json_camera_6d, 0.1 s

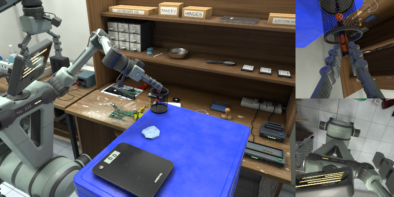R -370 -132 831, 1 88 48, -46 43 -78, 116. L 41 -59 1006, 72 39 57, -40 -44 80, 16. Camera 838, 0 -88 -48
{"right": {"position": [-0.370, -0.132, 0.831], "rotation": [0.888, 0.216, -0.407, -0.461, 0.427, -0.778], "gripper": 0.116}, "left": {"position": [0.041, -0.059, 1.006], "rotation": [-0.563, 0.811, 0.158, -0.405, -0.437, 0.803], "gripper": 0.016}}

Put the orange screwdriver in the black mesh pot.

{"right": {"position": [-0.370, -0.132, 0.831], "rotation": [0.887, 0.216, -0.408, -0.461, 0.427, -0.778], "gripper": 0.116}, "left": {"position": [0.041, -0.057, 1.006], "rotation": [-0.563, 0.811, 0.158, -0.404, -0.437, 0.803], "gripper": 0.040}}
